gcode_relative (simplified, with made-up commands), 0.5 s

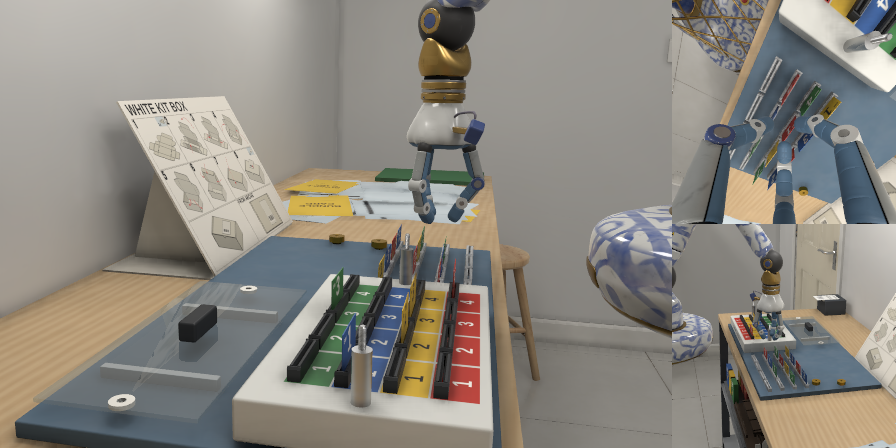R 416 -80 125, 0 1 -100, 100 1 0, 28, tips 0 -22 147, 19 11 146, -19 11 146. Base. Camera 360 818 298, 21 -95 -21, -97 -22 2

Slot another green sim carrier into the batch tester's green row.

G91 G1 X-3.0 Y-96.1 Z-33.5 A0.4 B0.1 C-0.4 S27.7
